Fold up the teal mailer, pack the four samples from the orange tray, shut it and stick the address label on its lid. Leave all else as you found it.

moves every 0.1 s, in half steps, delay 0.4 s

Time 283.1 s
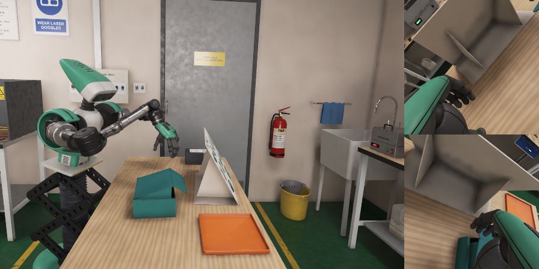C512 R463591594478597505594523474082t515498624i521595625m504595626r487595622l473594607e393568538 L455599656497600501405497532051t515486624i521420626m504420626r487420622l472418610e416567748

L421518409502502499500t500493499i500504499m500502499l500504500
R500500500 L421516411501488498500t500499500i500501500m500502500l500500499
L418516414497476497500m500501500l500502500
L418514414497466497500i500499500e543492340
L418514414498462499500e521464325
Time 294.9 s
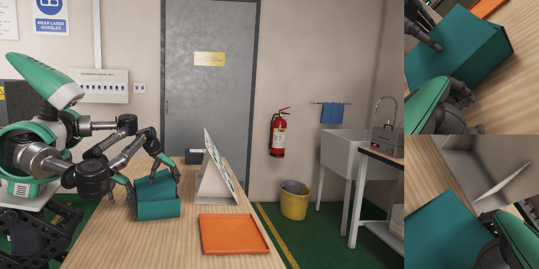C512 R466612547487599493587515546081t515500624i521596625m504594625r487595622l473593608e425578460 L423630540500600500401500485040t515480624i521426625m504426626r487425622l472423610e413565618

R506504499t492496500i500500502m500511500r500510500l499511495
R506506501t493493499i501502501m500511499r500510500
R506506501t495493497i501502500l499508496
R506506501t498494497i501505498
R506504501t500495498i500507498
R506502503500500500500t503497499i500509497
R508502503t504499500i500507498
R506504503503500496500t505501501i500503499
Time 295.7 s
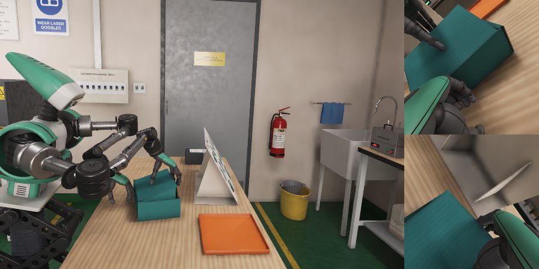C512 R467612548487599493587515547095t509492624i521599626m504606625r487606622l472603603e425578460 L423630540500600500401500485040t515480624i521426625m504426626r487425622l472423610e413565618

R502508500508500487500t504503502
R498512500511500479500t505506502
R498516500514500476500t505508502
R498512500511500479500t505505501
Rt505504501
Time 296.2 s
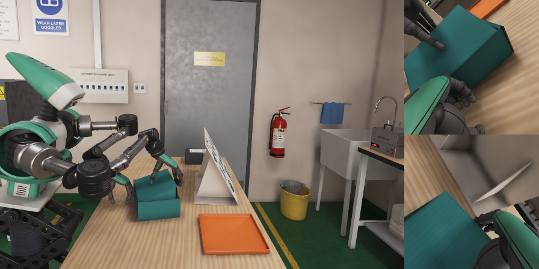C512 R468613548488599493587514547096t511486621i522606624m504606625r487606622l472604602e426579461 L423630540500600500401500485040t515480624i521426625m504426626r487425622l472423610e413565618

Rt505502501
hold
hold
hold
Rt505503500
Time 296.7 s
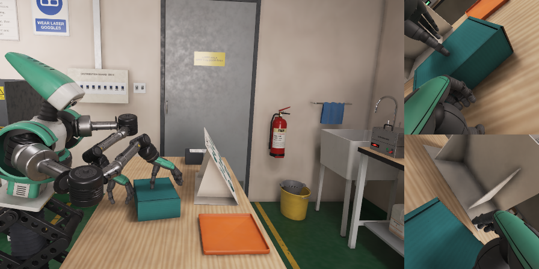C512 R468615548503600501588497548096t514491623i522606624m504606625r487606622l472604602e422582455 L422630539500600500401500485040t515480624i521426625m504426626r487425622l472423610e413565618

Rt505502500
hold
Rt505502501
Rt504502501
hold
Rt503503501
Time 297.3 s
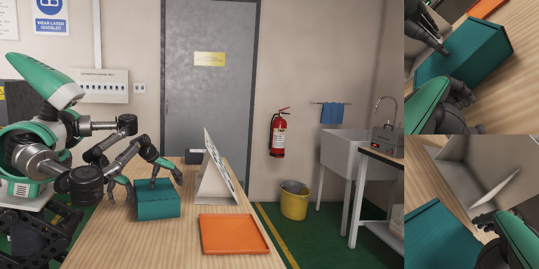C512 R468615548503600501588497548096t516490623i522606624m504606625r487606622l472604602e422582455 L423630539500600500401500485040t515480624i521426625m504426626r487425622l472423610e413565618

hold
hold
hold
Rt502502500
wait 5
Rt502503501
hold
hold
hold
hold
R500462498e504478499 L488458500
R502424490500502498500t500510503i499497501m500497500r500498500l500498501 L478416501
R508414459500508498500t498514502i499491501m500491500r500492500l500494503 L479388507e492448515
R512442425500514500500t498515501i500488501m500488500r500488500l500492504 L489390521500502500500e479426529
R518470400500520502500t499509499i500488500m500488500r500489500 L505406547500506500500e464432565
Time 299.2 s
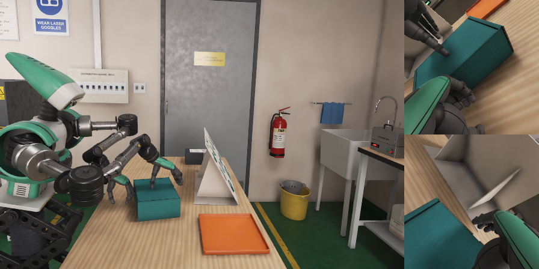C512 R468615548503600501588497547096t516490623i522606624m504606625r487606622l472604602e422582455 L423630540500600500401500485040t515480624i521426625m504426626r487425622l472423610e413565618

R518488394500520502500t500507499i500488500m500488500r500489500l500495502 L517428575500512502500e444456601
R519498392499522504500t500509499i500488500m500488500r500488500l500493503 L525452599501514504500
R518498394500520502500t500511500i500488500m500488500r500488500l500488503 L530462608501516504500
R519498392500522502500t500504500i500488500m500488500r500488500l500484502 L530470608503516507500
R519498390498522502500t500502500i500495500m500495500r500495500 L532472608503514507500t500503500i500497500m500497500r500497500l500497500
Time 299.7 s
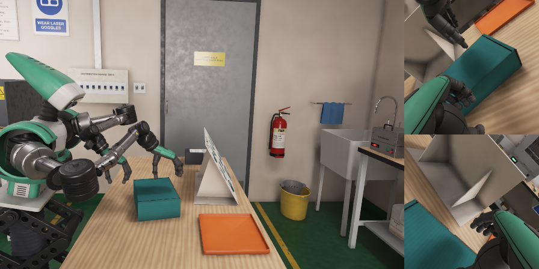C512 R471600535503600501592497540072t515507625i521594625m504594625r487595622l472597606e419575447 L420607544501600500401501487040t515480624i521426625m504426626r487425622l472423610e409551625

R521498390498522502500t500502500i500495500m500495500r500495500l500497499 L532476610501510504500t500506500i500495500m500494500r500495500l500494500
R521498390500520502500m500497500r500496500l500498500 L531482612498504500500
R521498392500520502500t500499500i500499500m500500501e451482466 L529488614499496496500
R518498398500520502500t500505500i500496500m500498500 L529492614499490494500
R510498433t500501500i500499500m500499500l500499500 L529498612498486498500
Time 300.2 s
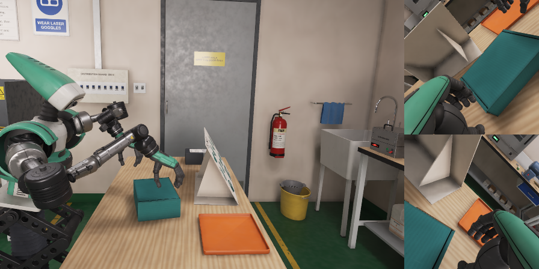C512 R475600508502600501598498522046t515516624i521576625m504577625r487578622l472579610e405573433 L426597570496600501400496500041t515481624i521425625m504425626r487425622l472423610e388553654

R504500472t500505499i500497499m500498499 L531500612500482502500
Rt500499500i500501500 L533502612500480502500
L533502612502480502500
L531502612502482502500
R498498500i500501500 L531500612502482502500
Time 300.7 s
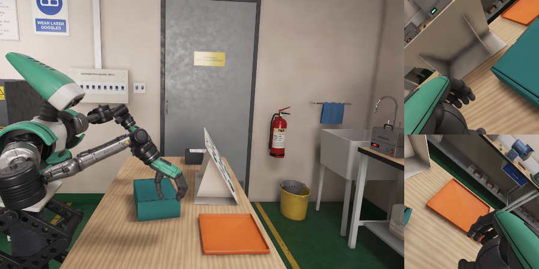C512 R479600483500600501600500506039t515520624i521573625m504575625r487574622l472577610e394570425 L434595598498600499400498496051t515486624i521421625m504420626r487420622l472418610e364560668

L531500612500482502500
L531500612500480502500
L531502612500480502500
L531502612502480502500
L531502612502482502500e506494501
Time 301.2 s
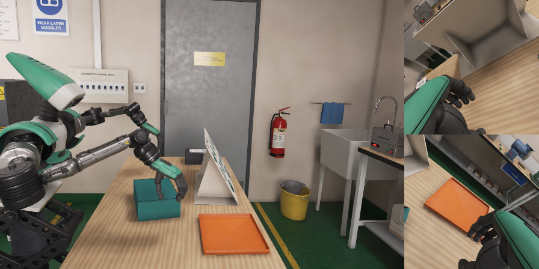C512 R480600483500600500600500506039t515519624i521574625m504574625r487574622l472577609e394570424 L442595626496600498402496480051t515486624i521421625m504420626r487420622l472418610e352564671

L531502612502482502500
L531500612500482502500
L529502604500482502500
L520500568502488500500
hold
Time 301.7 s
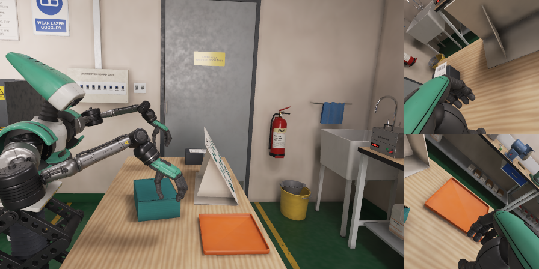C512 R480600483500600500600500506040t515519624i521574625m504574625r487574622l472577609e394570424 L450595654493600497407493464051t515486624i521421625m504420626r487420622l472418610e351564671

hold
hold
L500498498500500500500
L500500500
hold
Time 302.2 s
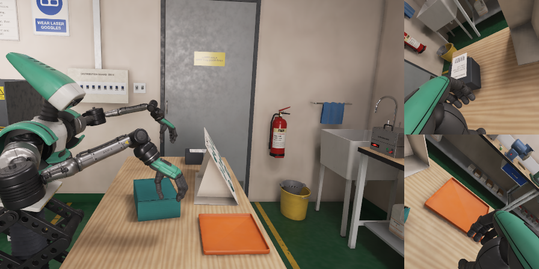C512 R480600483500600500600500506040t515519624i521574625m504574625r487574622l472577609e394570424 L456596674492600496412491454051t515486624i521421625m504420626r487420622l472418610e355564671

hold
hold
R500500502
hold
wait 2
B500501499
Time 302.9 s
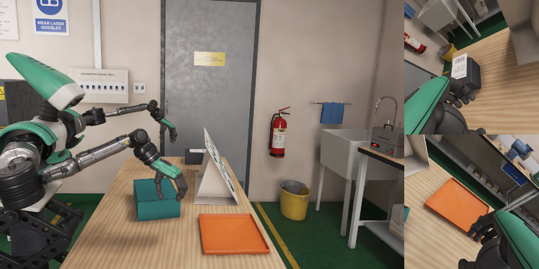C512 R480600483500600500600500506040t515519624i521574625m504574625r487574622l472577609e394570424 L456596674492600496412491454051t515486624i521421625m504420626r487420622l472418610e355564671

B500507496
B500515492
B500524488
B499531484
B499539479
B500546475
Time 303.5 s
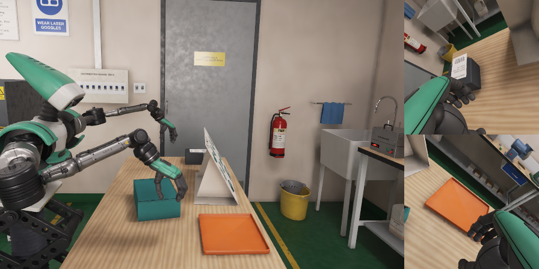C512 R479600483500600500600500506040t515519624i521574625m504574625r487574622l472577609e393570425 L456596674492600496412491454051t515486624i521421625m504420626r487420622l472418610e355564671

B500552472
B500557470
B500561468
B501565466
B500567464
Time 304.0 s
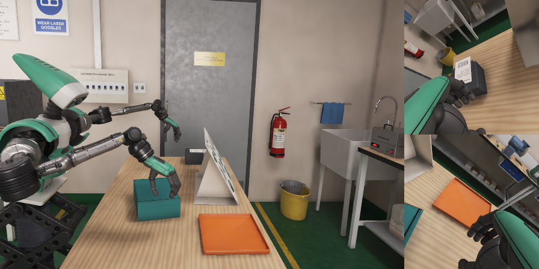C512 R473600490500600501600500500040t515519624i521574625m504574625r487574622l472577609e384570438 L461595682492600497409492460051t515486624i521421625m504420626r487420622l472418610e360564686

B500569464
B500569464
B501568464
B501565465
B501562467
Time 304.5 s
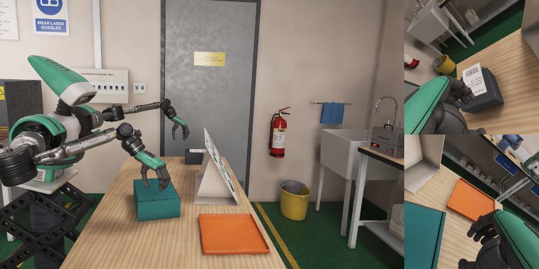C512 R463600505500600500599500489040t515519624i521574625m504574625r487574622l472577609e368570464 L473595698492600497405491470051t515486624i521421625m504420626r487420622l472418610e373564713

B500558469
B500553472
B499548475
B500541478
B500534482
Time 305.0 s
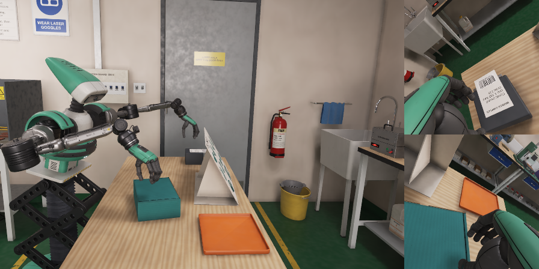C512 R454600523500600500597500476040t515519624i521574625m504574625r487574622l472577609e354570493 L487596713492600498402491482051t515486624i521421625m504420626r487420622l472418610e390564739

B500525487
B499517491
B500509495
hold
hold
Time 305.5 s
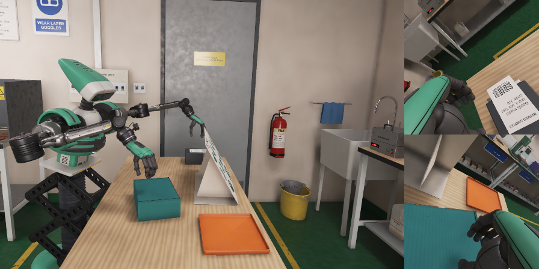C512 R448599536500600500595500468040t515519624i521574625m504574625r487574622l472577609e347570514 L498596722491600499401491491051t515486624i521421625m504420626r487420622l472418610e403564756

hold
hold
hold
L522518474499500513500t500495500i500504500m500505500r500504500l500502500
L546538447498500525500t500494500i500505500m500506500r500505500l500503500
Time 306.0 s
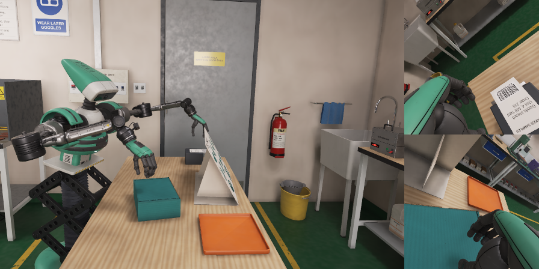C512 R448600538500600500594500467040t515519624i521574625m504574625r487574622l472577609e346570518 L501596723491600499401491492051t515486624i521421625m504420626r487420622l472418610e406564760

L560550429498500532500t500499500i500501500m500502500l500504500
L557550434499500529500t501492499i500503499m500502499l500504500
L542552448500500523500t500499500i500501500m500501500l501500500
L525554467500500515500t500496500i500503500m500503500l500502500
L509554485500500506500t500491499i500506500m500504500
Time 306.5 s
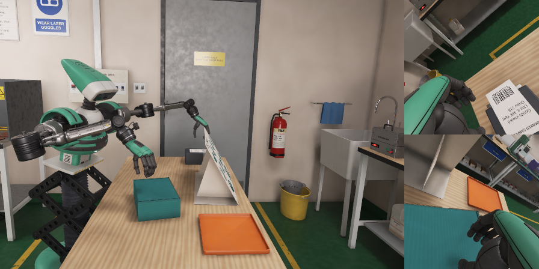C512 R447599538501600500594499467040t515519624i521574625m504574625r487574622l472577609e346570518 L504599719483599498402483492044t515483624i521424625m504424626r487423622l472419610e414563754

L499548496t500501500i501500500m500501500
L483532498i500499500m500499500
L471512499t500503501i500499500m500501500r500503500l500501500
L477500498i500502500l501503500e487494520
L492496500m500503500r500503500l501501500
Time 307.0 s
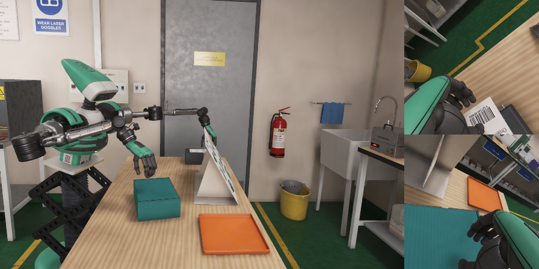C512 R448600538500600500594500467040t515519624i521574625m504574625r487574622l472577609e346570518 L513612707465594498407465493035t515477624i521427625m504427625r487425622l472423610e428566738

L502496500t500496500i500504500m500504500r500505500l501499500
L504496499t500491498m500502499r500506500
L504492499t501483495i500507498m500503498
L506492500t502475492i500512497m500505498
L506494500t502477491i500512496m500506498
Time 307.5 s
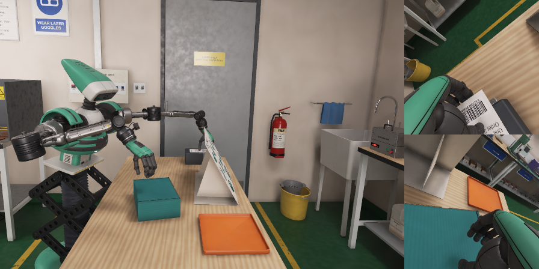C512 R448599538500600500594500467040t515519624i521574625m504574625r487574622l472577609e346570518 L509616707466594498406466493034t515478625i521428625m504429625r487427622l472424610e425566742

L506496500t501487495i500509498m500506499r500501500
L506498500t501495499i500504500m500503500r500503500
L508500500t500501501i500499501m500499501l500499500
L509502502t500506503i500495502m500497502
L509502502t499511503i500493501m500496501l500498500
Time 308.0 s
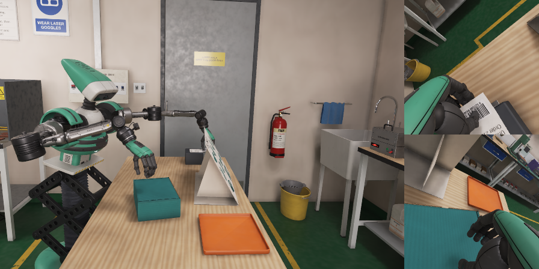C512 R448600538500600500594500467040t515519624i521574625m504574625r487574622l472577609e346570518 L511615707466594498406466493006t516458619i521439623m504435623r487433622l473423610e426566741

L511500501t500509503m500497501
L508500500t500502501i500499500m500502500r500504500
L504500499t500496500i500503500l500498500
Lt500494499i500504500m500504500
Lt500495499i500503500
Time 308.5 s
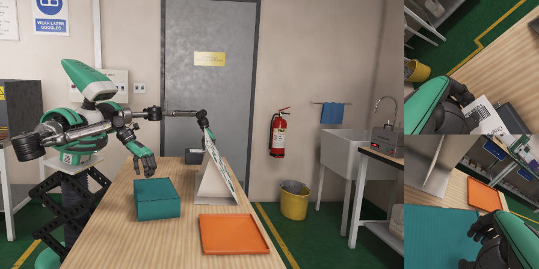C512 R447600538500600500594500467040t515519624i521574625m504574625r487574622l472577609e346570518 L512615707466594498406465493009t516462621i521439624m504435624r487436622l473422610e427566740

Lt500495499i500503500m500502500r500501500l500498500
Lt500495498i500504499m500502499r500501500
Lt501494498i500505499m500503499r500502500
Lt501493498i500506499l500499500
Lm500502500
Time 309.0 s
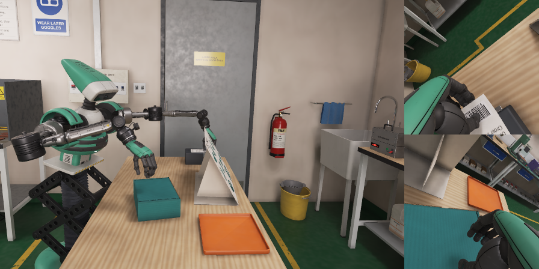C512 R448600538500600500594500467040t515519624i521574625m504574625r487574622l472577609e346570518 L513615707466594498406466493009t516462622i521438624m504437625r487440622l472420610e428566739

Lt501493498i499506498l500499500
Lt501492497i499506498m500502500r500502500
Ll500499500
Lt501492497m500502500
Lt501491497i500505499
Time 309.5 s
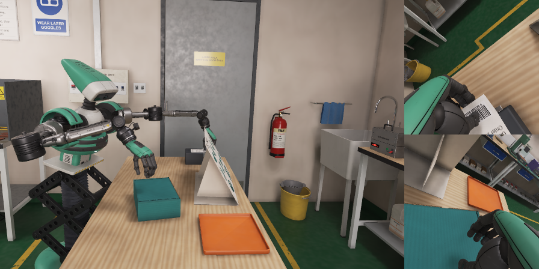C512 R448600538500600500594500467040t515519624i521574625m504574625r487574622l472577609e346570518 L513614707466594497406466493003t516459622i521440625m504441624r487442622l472418610e428566739

Lt501490496i500506498m500502499l501499500
L500502500t501488496i500507498m500502499
Lt502487495m500503499r500501500
L500502500t502486494i500507498m500503499l500499500
Lt502485494i500508498m500504499
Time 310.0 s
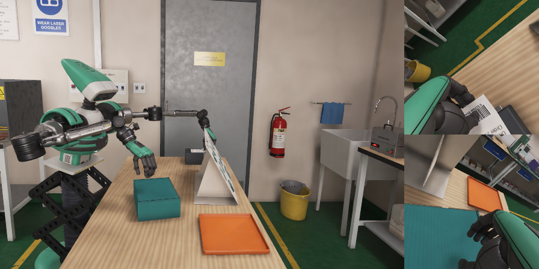C512 R448600538500600500594500467040t515519624i521574625m504574625r487574622l472577609e346570518 L513614707466594498406466493001t516458622i521442624m504442624r487443622l472417610e428566739

Lt502484493i499509497m500504498
Lt502483492i499509497r500501500
Lt502481491i499510496m500505498
hold
L498498500499500502500t503480490i500511496
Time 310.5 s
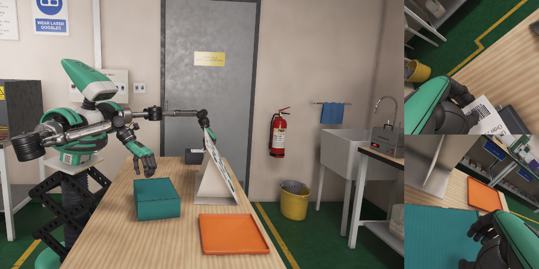C512 R448600538500600500594500467040t515519624i521574625m504574625r487574622l472577609e346570518 L513614707466594497406466493000t516457622i521443624m504443624r487444622l472415610e428566739

L496490501500500506500t503479490m501505498
L496488501500500506500r500501500
Li499511495m501506497
Li499512495m500507497
hold
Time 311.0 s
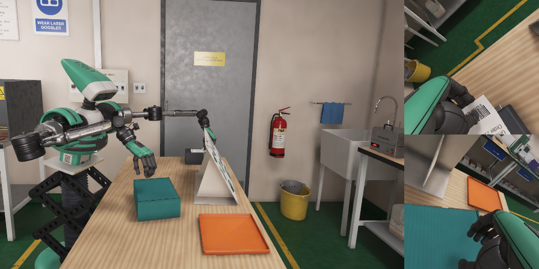C512 R447600538500600500594500467040t515519624i521574625m504574625r487574622l472577609e346570518 L513614707465594497407465493000t515456621i520444624m504444624r487445622l472415610e428566738

hold
hold
L494488500m501508496
L487476499
L483468498
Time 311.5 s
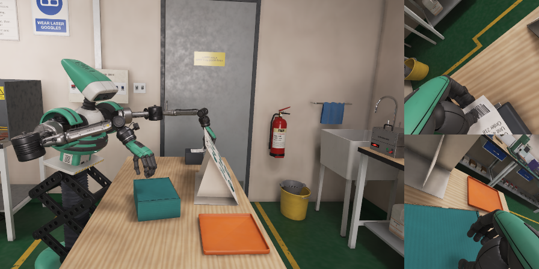C512 R448600538500600500594500467040t515519624i521574625m504574625r487574622l472577609e346570518 L512612707463593497408463493000t516454621i520444624m504444624r487446622l472415610e428565738

L481468499
L477464498
L472462497
L468460498
L467460498
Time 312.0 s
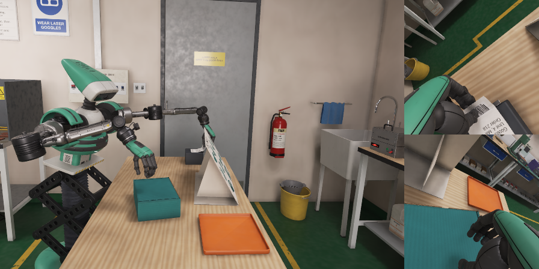C512 R448600538500600500594500467040t515519624i521574625m504574625r487574622l472577609e346570518 L510609707463593497407463493000t516454621i521444624m505445624r487446622l472415610e427564739

L467460498
L466458496
L466458496
L464458497
L465446490e490482509
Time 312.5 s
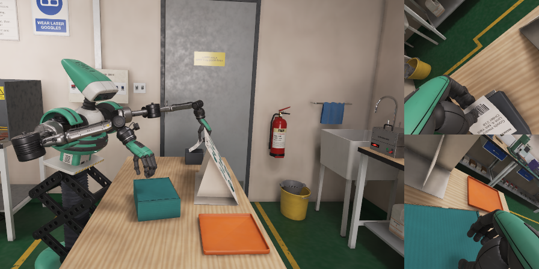C512 R448600538500600500594500467040t515519624i521574625m504574625r487574622l472577609e346570518 L503599706463593497407463493000t516454621i521444624m505445624r487446622l472415610e424562744

L467436477499500502500e496472499
L468452446498500507500e512478482
L466478416496500509500e524490471
L465500395497500511500e530498463
L466500393496498509500e527492462
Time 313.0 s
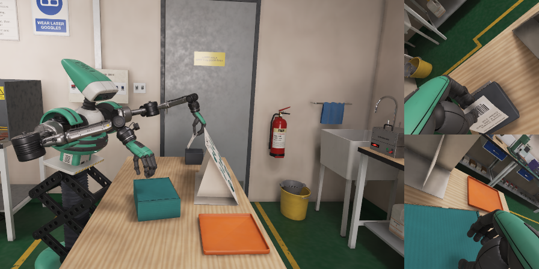C512 R448600538500600500594500467040t515519624i521574625m504574625r487574622l472577609e346570518 L494588705463593497407463493000t516454621i521444624m505445624r487446622l472415610e420559748

L466502393496498509500e530488455
L465502393496498509500
L466504393494498510500
L466502393494498510500
L467504395496500509500
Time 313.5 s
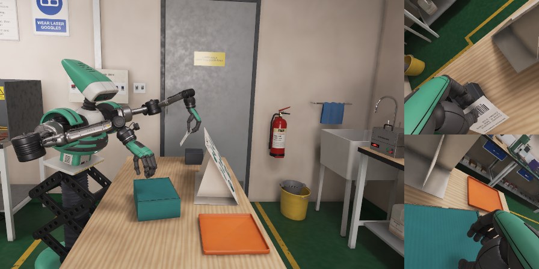C512 R448600538500600500594500467040t515519624i521574625m504574625r487574622l472577609e346570518 L486582685457590495410457493000t516454621i521444624m505445624r487446622l472415610e425556741

L466502393496500509500e527492435
L466502393494498510500e524490432
L466502393494498510500e521490429
L465502395494498510500
L465504395496498509500
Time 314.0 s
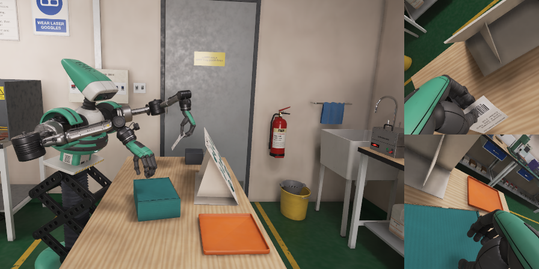C512 R448600538500600500594500467040t515519624i521574625m504574625r487574622l472577609e346570518 L477583658450586491414450494000t516454621i521444624m505445624r487446622l472415610e433555728

L467504395496498509500
L466504393496498509500
L465504393494498510500
L465502393494498510500e496494412
L465502395494498510500
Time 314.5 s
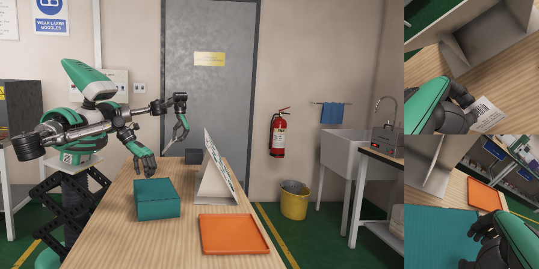C512 R448600538500600500594500467040t515519624i521574625m504574625r487574622l472577609e346570518 L468584631443581487419442495000t516454621i521444624m505445624r487446622l472415610e438553710

L468502401496498507500
L479502435
L491500473
hold
Lt502482491
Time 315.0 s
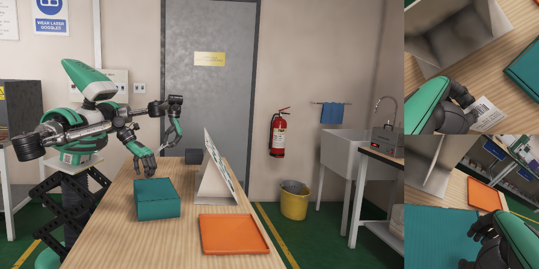C512 R448600538500600500594500467040t515519624i521574625m504574625r487574622l472577609e346570518 L459584604436575484424435496000t516454621i521444624m505445624r487446622l472415610e438553687

hold
hold
B500499500
B502493502
B505483504
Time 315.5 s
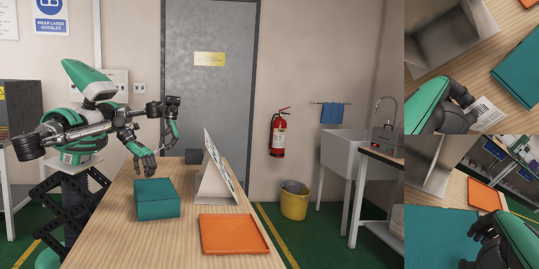C512 R448600538500600500594500467040t515519624i521574625m504574625r487574622l472577609e346570518 L457585596435574483425434496000t516454621i521444624m505445624r487446622l472415610e436553680

B508469508
B511457510
B515447513
B517440514
B518436516
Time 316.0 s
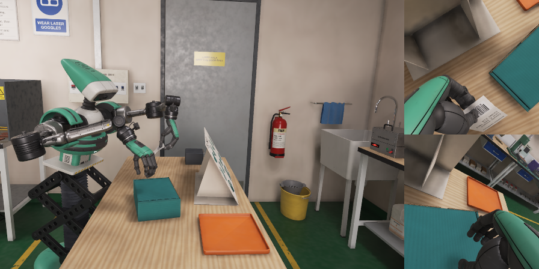C512 R448599537500600500594499467040t515519624i521574625m504574625r487574622l472577609e347570515 L457584595435574482425434496000t516454621i521444624m505445624r487446622l472415610e436553677

B518434517
B518436516
B516440515
B514448513
B512457511
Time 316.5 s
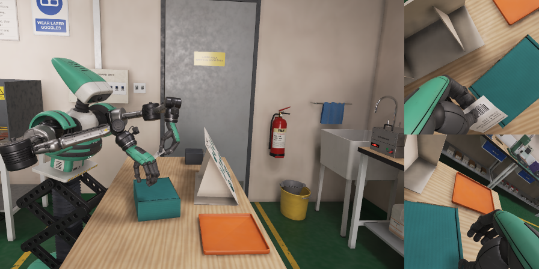C512 R454600513500600500596500471040t515519624i521574625m504574625r487574622l472577609e353570488 L460585572436574480426434492000t516454621i521444624m505445624r487446622l472415610e435553654

B509469508
B505482504
hold
hold
Lt502483492m500508496
